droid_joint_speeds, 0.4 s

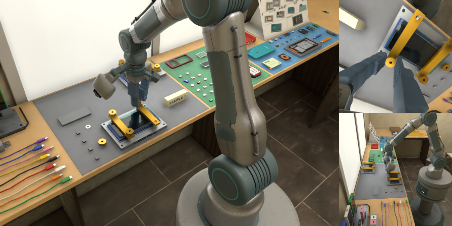R joints 24 21 115 0 45 -16, 461 -194 61, 0 0 -100, 15 99 0, 23. Torso joints 38. Base. Camera 22 474 760, 30 -67 -68, -88 -47 6

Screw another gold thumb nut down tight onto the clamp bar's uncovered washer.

[0.00, 0.05, -0.07, 0.00, 0.02, 2.21, 0.86, 0.000, 0.000, 0.000, 0.000]
